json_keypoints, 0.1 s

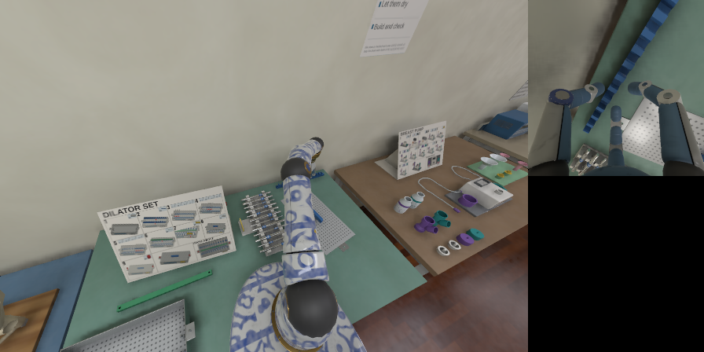R 633 -340 52, 19 0 -98, -98 0 -19, 40, tips 0 -28 146, 24 14 146, -24 14 146. Base. Camera 17 123 768, 67 -25 -70, -34 -94 0
{"arm": {"points": [609.5, -340.2, 170.0, 661.8, -339.8, 57.9, 603.3, -339.6, 46.5], "thumb": [0.0, -27.6, 146.4], "index": [24.4, 14.2, 146.3], "middle": [-23.9, 13.9, 146.4]}, "base": [0.0, 0.0, 0.000]}

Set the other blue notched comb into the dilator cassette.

{"arm": {"points": [611.2, -338.6, 162.7, 663.6, -338.2, 50.7, 605.0, -338.1, 39.2], "index": [24.0, 14.2, 146.2], "middle": [-24.4, 13.4, 146.3]}}
